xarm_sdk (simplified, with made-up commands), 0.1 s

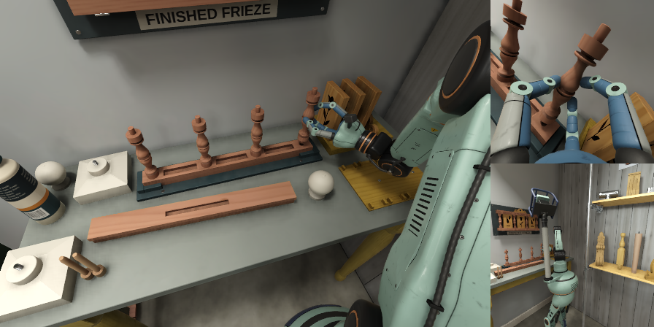R 524 -165 131, 86 51 0, 51 -86 -1, 35, tips 0 -27 146, 19 11 146, -23 14 146. Base. Head -17 49. Camera 44 188 560, 63 -19 -75, -29 -96 0
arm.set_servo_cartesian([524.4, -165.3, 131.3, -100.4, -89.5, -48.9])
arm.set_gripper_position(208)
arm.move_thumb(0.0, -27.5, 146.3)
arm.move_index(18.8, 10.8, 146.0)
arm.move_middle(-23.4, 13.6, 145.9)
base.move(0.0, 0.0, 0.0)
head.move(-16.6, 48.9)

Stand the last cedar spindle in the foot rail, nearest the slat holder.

arm.set_servo_cartesian([524.1, -166.3, 126.4, -34.1, -89.7, -115.2])
arm.set_gripper_position(117)
arm.move_thumb(0.0, -19.8, 143.9)
arm.move_index(13.4, 5.1, 143.6)
arm.move_middle(-17.9, 8.9, 143.7)
base.move(0.1, 0.0, 0.0)
